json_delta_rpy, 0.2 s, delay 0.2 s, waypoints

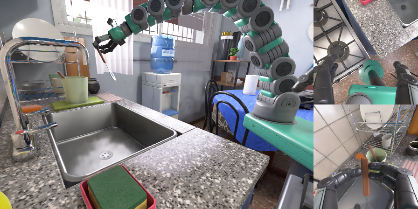R 900 -323 428, 84 -8 -53, -22 -96 -20, 11, tips 0 -15 129, 12 13 130, -12 12 131. L 349 203 338, 34 -2 -94, 4 -100 3, 126, tips 0 75 145, 12 -74 147, -12 -74 147. Camera 688 414 384, -9 -95 -29, -100 9 2

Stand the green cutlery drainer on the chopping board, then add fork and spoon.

{"right": {"position": {"x": 61.7, "y": -68.5, "z": 34.2}, "rotation": {"roll": -3.1, "pitch": -14.9, "yaw": -3.8}, "grip": 0.00, "thumb": {"thumb_x": 0.0, "thumb_y": 4.4, "thumb_z": -2.7}, "index": {"index_x": 0.0, "index_y": -2.7, "index_z": -1.1}, "middle": {"middle_x": 0.0, "middle_y": -4.5, "middle_z": -2.1}}, "left": {"position": {"x": -0.4, "y": 0.2, "z": -0.3}, "rotation": {"roll": 0.2, "pitch": 0.6, "yaw": -0.5}}}
